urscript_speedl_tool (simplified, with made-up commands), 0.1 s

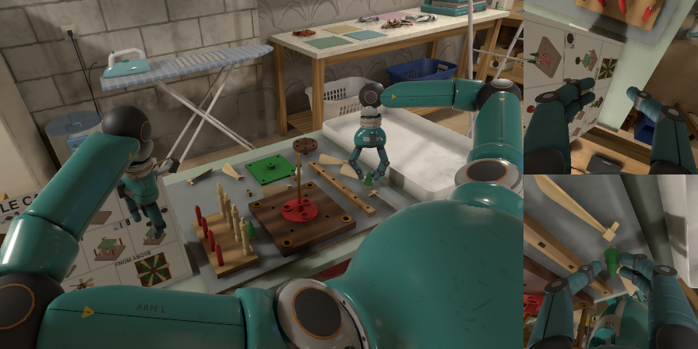R 276 610 883, -2 97 -26, 100 1 -7, 24, tips 0 -21 145, 12 20 146, -12 20 146. L -268 459 542, -14 98 15, 63 20 -75, 45, tips 0 32 145, 12 -30 147, -12 -30 147. Base. Camera 671, -4 55 83, 100 8 0

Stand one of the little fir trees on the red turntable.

right: speedl(in_tool([0.000, 0.000, 0.000, 0.00, 0.00, 0.00]), a=5)
right: rq_move(207)
right: set_thumb([0.000, 0.000, 0.000])
right: set_index([0.000, 0.000, 0.000])
right: set_middle([0.000, 0.000, 0.000])
left: speedl(in_tool([0.000, 0.000, 0.000, 0.00, 0.00, 0.00]), a=5)
left: rq_move(164)
left: set_thumb([0.000, 0.000, 0.000])
left: set_index([0.000, 0.000, 0.000])
left: set_middle([0.000, 0.000, 0.000])
set_base([0.000, 0.000, 0.00])
